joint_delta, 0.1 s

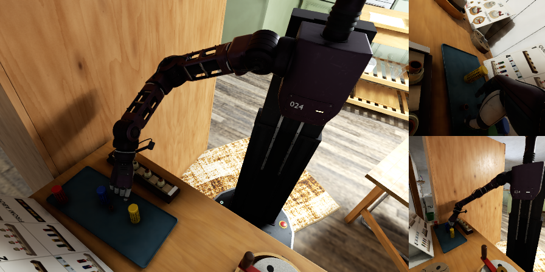R joints -18 63 3 89 81 -38 -44, 394 -449 47, 8 -15 -98, 88 47 0, 26, tips 13 13 105, 13 66 105, 6 37 62, -8 34 55, -18 33 50. Torso joints 758. Base. Camera 742 -116 739, -70 -19 -69, -34 94 8

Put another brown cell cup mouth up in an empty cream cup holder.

R507496495495499500496496t500505500i500495500m500500500r500500500l500500500 B500500500
